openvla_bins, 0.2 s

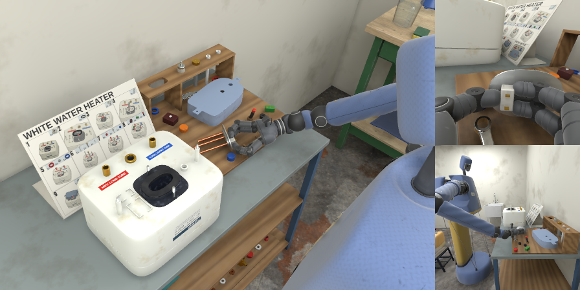R 49 -8 1535, -95 31 -8, -29 -74 61, 12, tips 0 -18 157, 15 16 159, -15 16 159. Base. Camera 1113, 7 -71 -70

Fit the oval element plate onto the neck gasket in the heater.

128 125 124 128 128 128 0 128 128 128 128 128 128 128 128 128 128 128 128
